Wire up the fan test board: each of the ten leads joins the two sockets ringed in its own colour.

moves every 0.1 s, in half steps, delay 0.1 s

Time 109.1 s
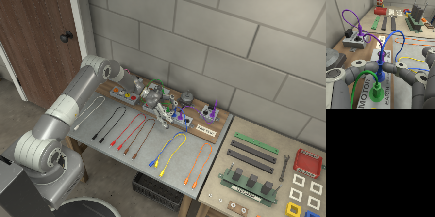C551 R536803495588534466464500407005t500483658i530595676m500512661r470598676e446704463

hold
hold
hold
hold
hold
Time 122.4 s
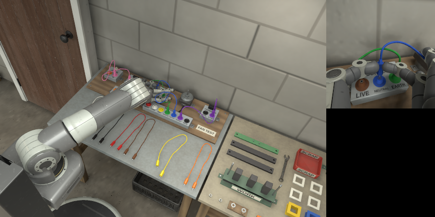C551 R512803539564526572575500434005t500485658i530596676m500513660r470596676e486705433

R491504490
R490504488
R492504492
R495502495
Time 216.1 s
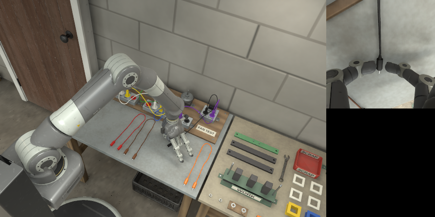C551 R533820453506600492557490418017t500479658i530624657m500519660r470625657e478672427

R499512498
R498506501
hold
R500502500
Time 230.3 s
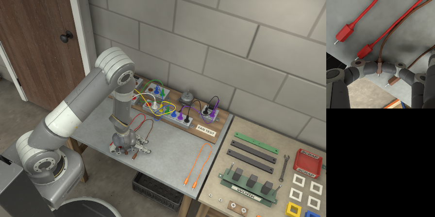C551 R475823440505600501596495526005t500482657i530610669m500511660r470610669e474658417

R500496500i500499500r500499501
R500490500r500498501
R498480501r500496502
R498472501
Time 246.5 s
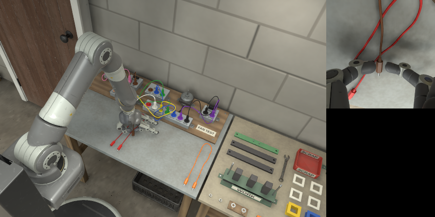C551 R481821470510599500599490508017t500479658i530625657m500519660r470625657e454661439

R500506500
hold
hold
Rt500504500m500496500
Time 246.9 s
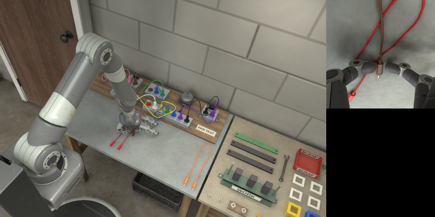C551 R481823470510599500599490508017t500479658i530625657m500519660r470625657e454662440

Rt500505500m500495500
hold
Rt500504500m500495500
Rt500503500m500495500
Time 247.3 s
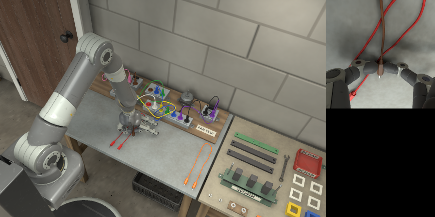C551 R481823470510599500599490508008t500483658i530625657m500515660r470625657e454662440

Rt500503500m500501500
Rt500501499m500497498
Rt500504498i500496503m500492496r500495505
Rt500502498i500494505m500493497r500493506
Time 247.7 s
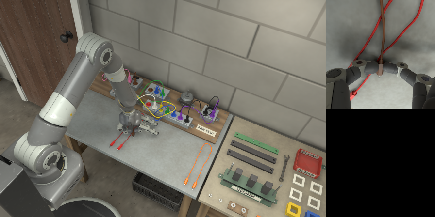C551 R481823470510599500599490508006t500484658i530625657m500514660r470625657e454662440

Rt500503498i500493506m500493497r500493506
Ri500492506m500492496r500494504
Rt500504498i500492506r500494504
Rm500491496r500493505
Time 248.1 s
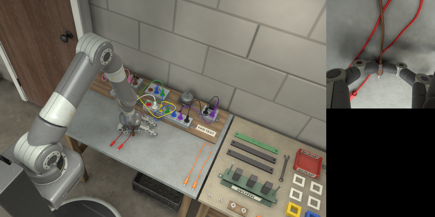C551 R481823470510599500599490508005t500484658i530616664m500513660r470616664e454662440

Rt500505497i500493504m500490495r500493505
R500494500t500506497i500494504r500492505
R500484500i500493504m500489494r500494504
R500474500t500507496i500494503m500488493r500494503
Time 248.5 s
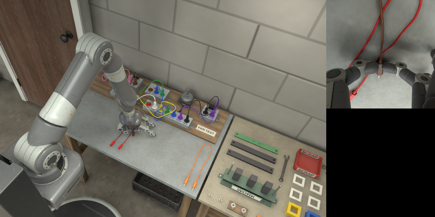C551 R481822470510599500599490508005t500484658i530608669m500513660r470608670e454662440

R500464500502500499500i500494503m500487493r500495503
R501440502506504498500t500508496i500495503r500495503
R502414506512508497500i500496503m500486492r500495503
R504392513521514494500t500509495i500495502m500485491r500495502
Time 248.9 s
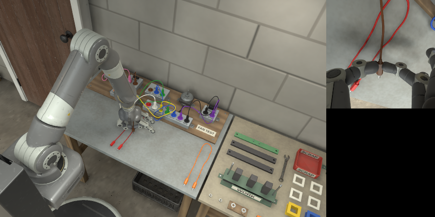C551 R481811471512599504599488505005t500484658i530601673m500513661r470602673e452655435

R506382521530520489500
R510386537536524488500i500496502r500496501
R515396554538526487500
R523418573540526487500
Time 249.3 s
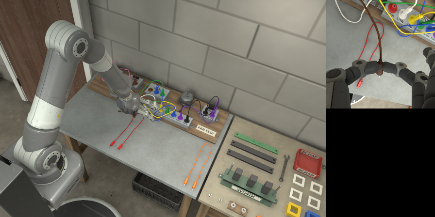C551 R483786478522594524597481486005t500484658i530596675m500513661r470596675e441638420

R527442588540526487500
R528466600542526486500
R531484610543528484500
R534492613543528484500
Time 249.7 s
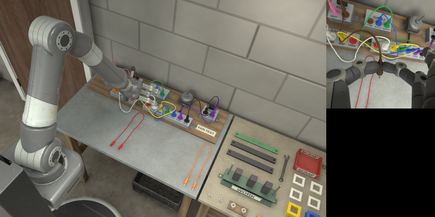C551 R490774498538581545590480461005t500484658i530595676m500513661r470595675e429635423

R533494617543528484500
R531500618543528484500
R530504620543528482500
R525532611541526482500e472610593
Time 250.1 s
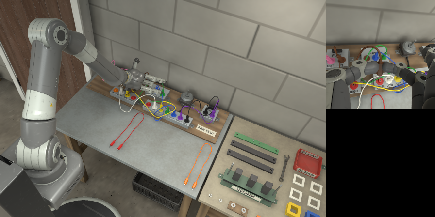C551 R498773523556559557577487437005t500484658i530595676m500513661r470595675e418649442

R522570593537524485500e518622584
R522598562532520487500e533630574
R516610535524514489500
R507596517515508494500
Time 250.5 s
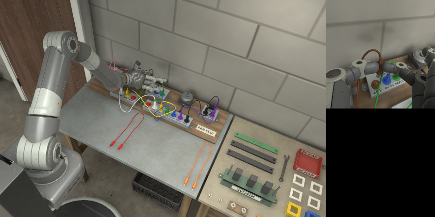C551 R503787541571538559565498424005t500484658i530595676m500513661r470595675e418674460

R505574509
R505546503
hold
hold
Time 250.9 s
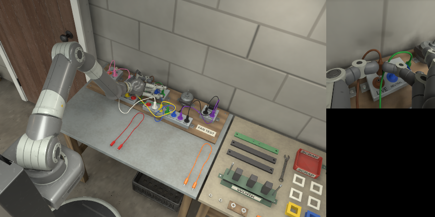C551 R504800543573534559563500422005t500484658i530595676m500513661r470595676e420691466

hold
R502510501
R503516503
R501514502
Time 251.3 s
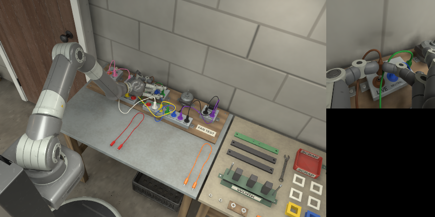C551 R504801543573534559563500422005t500484658i530595676m500513661r470595676e420692466

R500510500
R502508499
R502508499
R497506497
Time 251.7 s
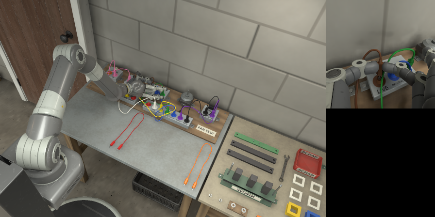C551 R504803544573534559563500422005t500484658i530595676m500512660r470595676e421694467

R493504491
R492502492
R492504492
R489502491
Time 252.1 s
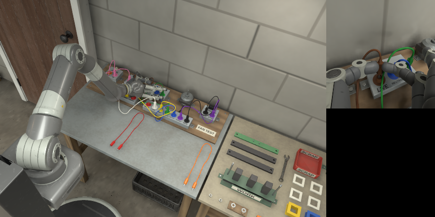C551 R504803543573534559563500422005t500484658i530595676m500512661r470595676e420693467

R487502489
R487502491
R487504491
hold
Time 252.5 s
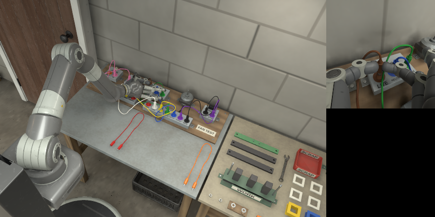C551 R502803542573534559563500422005t500484659i530595676m500513661r470595676e419692467

hold
hold
hold
hold
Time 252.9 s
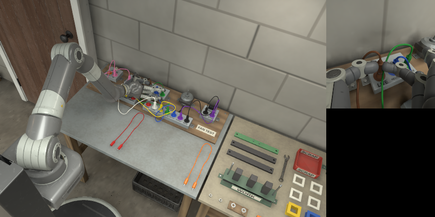C551 R502803541573534559563500422006t500484659i530595676m500513661r470595676e419692467

hold
hold
hold
hold
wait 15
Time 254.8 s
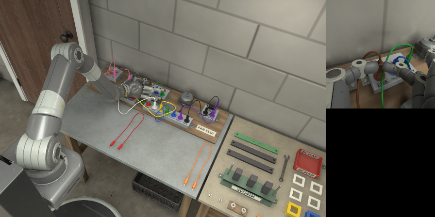C551 R501803541573534559563500422006t500484659i530595676m500513661r470595676e419692467

hold
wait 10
R497508497
R498510499
R498512499
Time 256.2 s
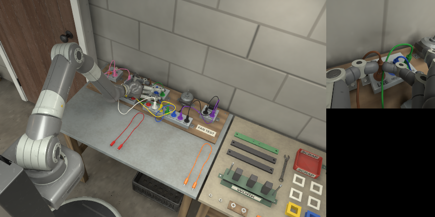C551 R502803541573534559563500422006t500484659i530595676m500513661r470595676e419692467

R497516497
R495516495
R495518495
R497518497
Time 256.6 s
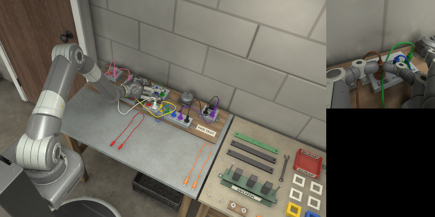C551 R502805541573534559563500422006t500484659i530595676m500513661r470594676e419694467

hold
hold
hold
hold
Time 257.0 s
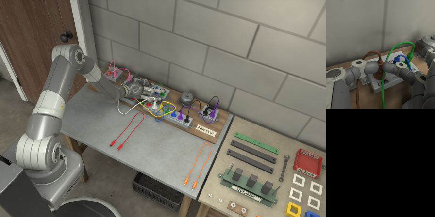C551 R502805541573534559563500422006t500484659i530595676m500513661r470594676e420694467

hold
Rt500515491i500502499m500476485r500503499
Rt500520487m500470478
R495516495t500521486i500500499m500469477r500502500
R495520495i500499500r500500501
R496524495m500468476
R496528495
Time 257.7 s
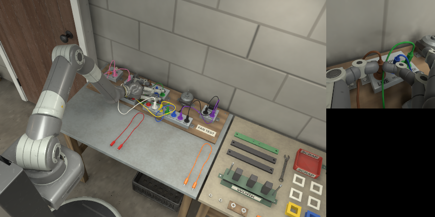C551 R502805542573533559563500422005t500484659i530595676m500513661r470595677e420695467

hold
R495524495
R495512495
R495508495
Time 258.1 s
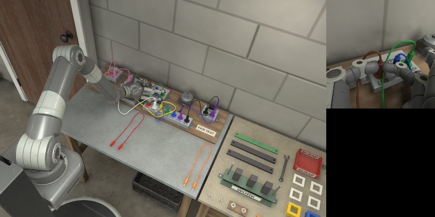C551 R502806542573534559563500422005t500484659i530595676m500513661r470593677e420695467

hold
hold
R497504497t500519487i500502499m500471479r500504497
R500500500t500510493i500513493m500484489r500514492
R500498500t500499498i500519490m500500497r500528483
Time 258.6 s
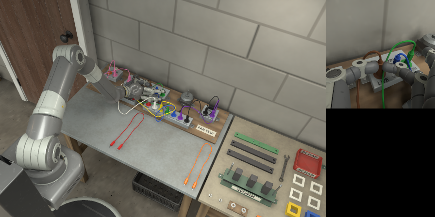C551 R502806542573535559563500422005t500484659i530596675m500513661r470594677e420695467

Rt500495500i500523486m500506499r500523486
Rt500494500i500518487m500507499r500519486
R497500497t500494500m500506500r500518485
R491490490t500495499m500503500r500518484
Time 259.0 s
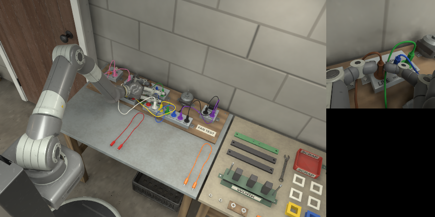C551 R502806542573534559563499422014t500480658i530621660m500518660r470616664e420694467

R485474483m500501500r500516485
R478442479i500501499m500499500r500511489
R472414475496500501500t500501500r500508492e467412472
R473390472485494506500t500502501r500508492e444388456
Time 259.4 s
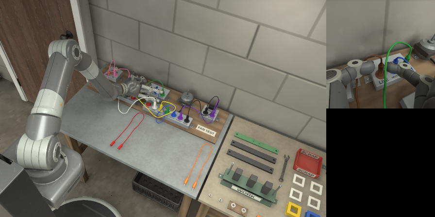C551 R498797539573534560564500423019t500477657i530624657m500519660r470628654e418688465

R477378477476484509500e429378439
R477380471468482511500r500499501e431380426
R475390457463482510500r500493507e446388418
R471412440461484509500r500493507e469396413
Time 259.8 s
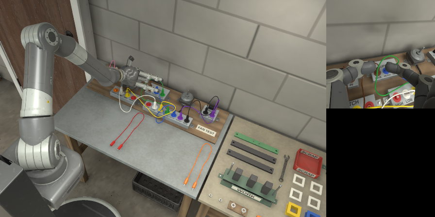C551 R492772533563550560573491432017t500479658i530624657m500519660r470631650e405662453

R468434424461486509500e483410411
R468456422465490508500r500501499e479434425
R467472428467492507500e469458442
R468484436471496506500
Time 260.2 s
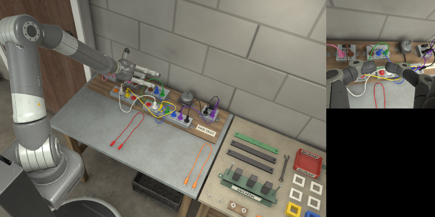C551 R484759516553569550580479444017t500479658i530624657m500519660r470623659e399643435

R471490435472500504500r500502498
R468494424470502504500r500502498
R461498411466506505500
R457506400464512506500
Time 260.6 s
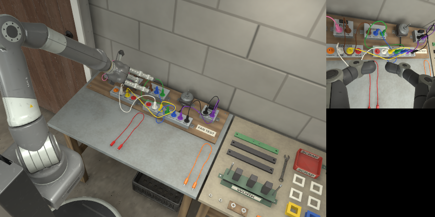C551 R477758500550580534581471450017t500479658i530624657m500519660r470623659e390638426

R454514397467514507500
R456528396470516511500
R461544397473516514500
R464562408478514519500
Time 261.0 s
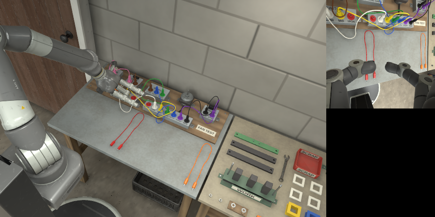C551 R467763476546588509578465449017t500479658i530625657m500519660r470623659e379638420

R467580420483510521500
R474596430488506524500e544512546
R480602443491502527500e553524562
R487602460495500526500e566532571
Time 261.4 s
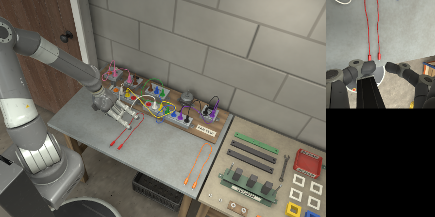C551 R460781459531595497580472447017t500479658i530625657m500519660r470623659e383639424

R492600471497498526500e574538573
R497602480498496523500e581548575
R499602488500496521500e583558572
R500590494500496515500
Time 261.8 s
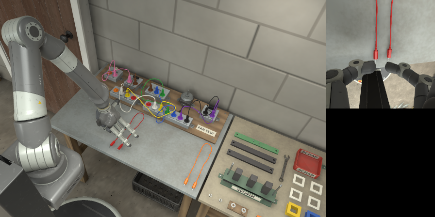C551 R457804453514599494585485449017t500479658i530625657m500519660r470623659e398649441

R499570498
R499540498
R500514500502500501500
hold
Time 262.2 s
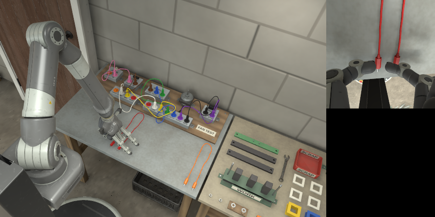C551 R457817452509599494586489451017t500479658i530625657m500519660r470623659e411658450

hold
R500498500
hold
R500504500
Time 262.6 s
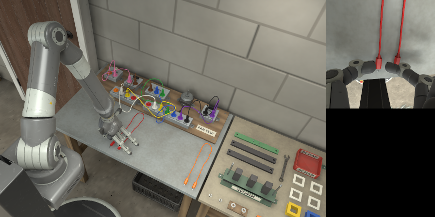C551 R457817452509600495586490450017t500479658i530625657m500519660r470623659e413657450

R500518500
R498526501
R498522501
R500514500
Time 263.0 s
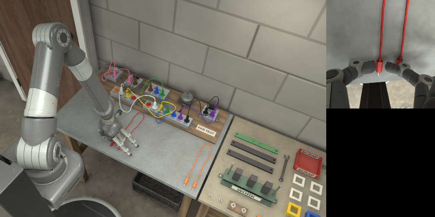C551 R457821452509599495586490450017t500479658i530625657m500519660r470623659e416659451

R500508500
R500506500
hold
hold
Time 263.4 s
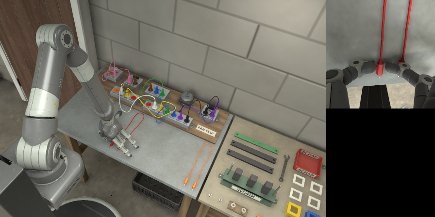C551 R457823452509599495586490451017t500479658i530625657m500519660r470623659e418661452

Rt500503500m500497500r500502498
Rt500505500m500495500
Rm500495500
Rt500504500m500495500
Rt500504500m500495500
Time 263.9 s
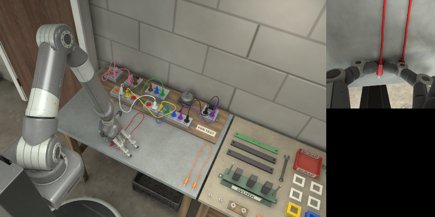C551 R457823452509599495586490450008t500483658i530625657m500515660r470622659e418661452

Rt500500499m500499499
Rt500502498i500497502m500495497r500501499
Ri500495504r500499501
Rt500503498i500493505m500494497r500498502
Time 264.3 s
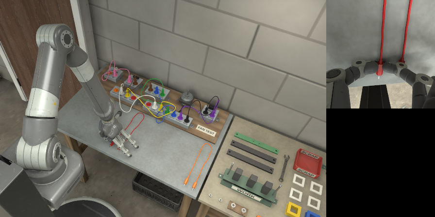C551 R457823452509599495586490450006t500483658i530623659m500513660r470622660e418661452

Ri500494505
Rt500503498i500495504m500494497r500497502
Rt500504498i500495504m500493497r500497502
R500492500i500493505m500492496r500497502
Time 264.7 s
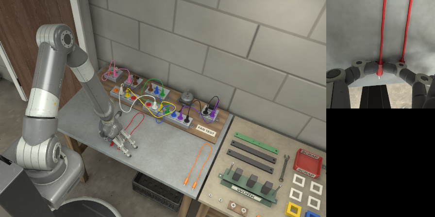C551 R457823452509599495586490450005t500484657i530616664m500513660r470618663e418661452

R500484500t500505498i500493505r500494505
R500480500i500493504m500491495r500492505
R501476502t500506497i500494503m500490495r500494504
R504454507500500494500i500495503m500489494
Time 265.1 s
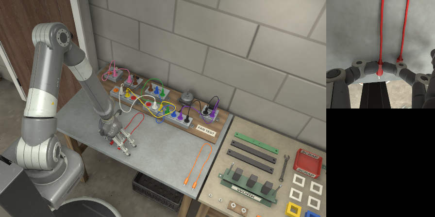C551 R457820452509600495586490450005t500484658i530608669m500512660r470611668e416659451

R508430512502500485500t500507497i500496503m500488494r500494503
R513422523505500474500t500507496i500496503m500488493r500493504e402464461
R519428532507500467500t500508496i500495503m500487493r500492504e400476464
R528436546510498462500m500486492r500493504e396494469
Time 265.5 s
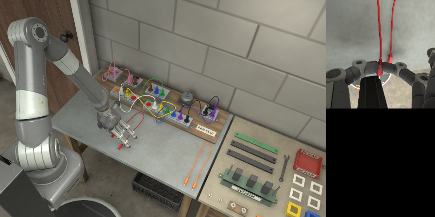C551 R460805456522597498584480450005t500484658i530603673m500512660r470604671e401652444

R541440563518498453500i500496502r500494503
R548448576525498449500i500496502r500495503
R544466569525498458500
R541482557526500468500i500497501r500497501
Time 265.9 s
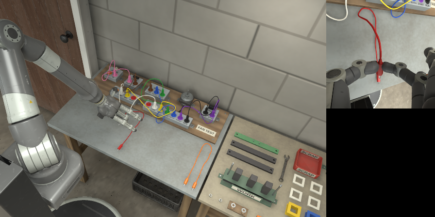C551 R469792470552585511575461447005t500484658i530598675m500512660r470598675e381653440

R540490553530500473500
R538494554535502476500
R537496556540504478500
R537500556542506480500i500499500r500499501
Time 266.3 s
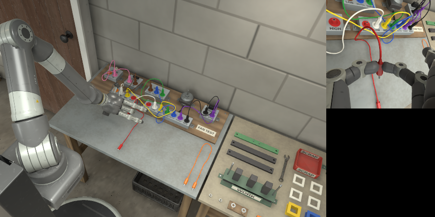C551 R478790482567569528566461436005t500484658i530596676m500512660r470595676e388655444

R539502558547506481500
R542506561552508479500
R548510567556510478500
R552518573557512480500e491630563
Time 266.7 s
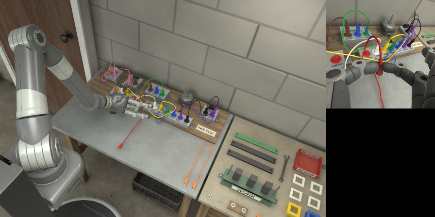C551 R487790495578545543557477421005t500484658i530594676m500512660r470594677e393666454

R555530576553512481500
R553540570543510484500
R541546549523506492500
R526540526507502496500
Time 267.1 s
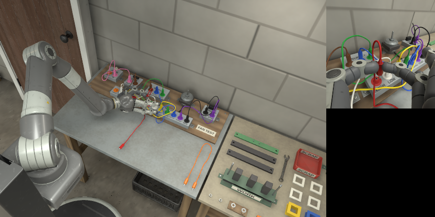C551 R499796511586519547548499412005t500484658i530594676m500512660r470594677e393694466

R513524509
Rt500509495m500485491
hold
hold
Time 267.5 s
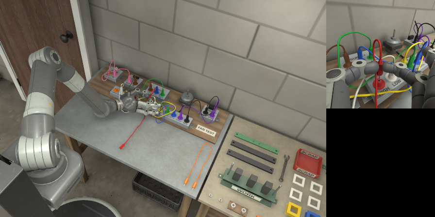C551 R501800513587517547548500412005t500484658i530594676m500512660r470594677e395702468

hold
hold
hold
hold
